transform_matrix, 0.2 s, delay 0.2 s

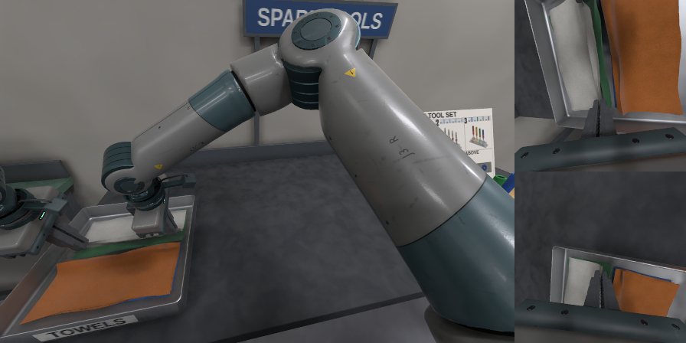R 541 141 41, 33 0 -94, -94 1 -33, 4. L 542 363 38, 34 -1 -94, -94 1 -34, 4. Base. Head -11 32. Camera 143 -15 450, 83 -17 -53, -20 -98 0
right matrix: -0.012 -0.943 0.332 0.541 -1.000 0.013 0.002 0.141 -0.007 -0.332 -0.943 0.041; gripper: 0.004
left matrix: -0.009 -0.942 0.335 0.542 -1.000 0.007 -0.005 0.363 0.003 -0.335 -0.942 0.038; gripper: 0.004
base: 0.000 0.000 0.000
head: -0.201 0.550

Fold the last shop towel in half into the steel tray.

right matrix: -0.012 -0.941 0.339 0.540 -1.000 0.012 0.000 0.140 -0.004 -0.339 -0.941 0.043; gripper: 0.007
left matrix: -0.009 -0.941 0.338 0.540 -1.000 0.007 -0.008 0.363 0.005 -0.338 -0.941 0.039; gripper: 0.007
